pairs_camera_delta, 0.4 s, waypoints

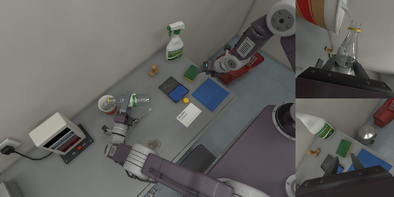R 292 -141 959, -22 3 97, 97 7 22, 45. L -85 -6 882, 24 -89 39, -11 -43 -90, 58. Camera 942, -4 -43 -90

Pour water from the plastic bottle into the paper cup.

R: position x=+0 y=+0 z=+0 | L: position x=+0 y=-1 z=-2 rotation rx=-0.1 ry=+0.8 rz=-0.4 grip=-10
